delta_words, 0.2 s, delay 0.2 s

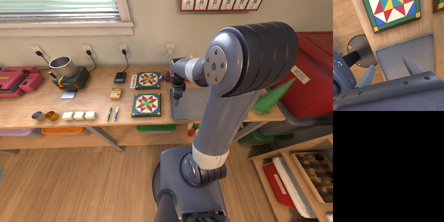R 56 530 431, 0 100 1, -3 -1 100, 80. Base. Camera 687, 0 84 54, 100 0 0

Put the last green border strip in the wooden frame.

done
